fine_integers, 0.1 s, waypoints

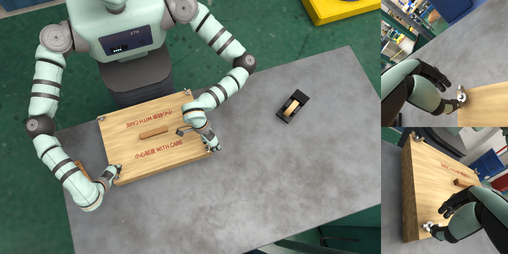R 521 -203 976, 0 0 -100, -72 70 0, 24, tips 13 22 104, 18 58 105, 3 59 105. L 522 186 977, 0 0 -100, -85 -53 0, 25, tips 13 -20 105, 18 -57 105, 3 -58 105. Base. Camera 766 16 2091, -29 11 -95, 31 95 1
52118,-20339,97628,12208,-28935,70,2404,1318,2162,10361,1775,5761,10474,346,5892,10483,52160,18563,97701,27444,-15260,33,2498,1308,-1991,10459,1756,-5702,10522,349,-5798,10523,0,0,0

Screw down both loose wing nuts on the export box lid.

52177,-20325,97467,12236,-28993,-31,1391,1418,3362,10061,1775,4960,10274,346,5391,10383,52190,18585,97438,27398,-15320,-26,1321,1408,-3291,10159,1756,-4902,10322,349,-5298,10423,-13,-24,-7
